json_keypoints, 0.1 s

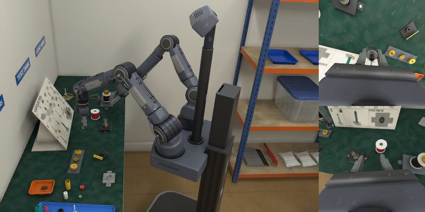R 585 -107 143, 51 51 -69, 70 -71 0, 50. L 589 174 134, 0 0 -100, -71 70 0, 31. Base. Camera -421 1386 1159, 35 -79 -50, -90 -44 5
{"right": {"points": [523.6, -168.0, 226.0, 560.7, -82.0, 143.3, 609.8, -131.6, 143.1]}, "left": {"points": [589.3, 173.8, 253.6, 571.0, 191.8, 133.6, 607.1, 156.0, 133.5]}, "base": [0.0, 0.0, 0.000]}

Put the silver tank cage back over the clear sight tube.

{"right": {"points": [546.5, -205.2, 246.1, 599.3, -125.7, 165.4, 636.0, -184.9, 161.3]}, "left": {"points": [583.9, 130.8, 263.5, 574.1, 133.8, 143.5, 593.4, 127.6, 143.5]}}
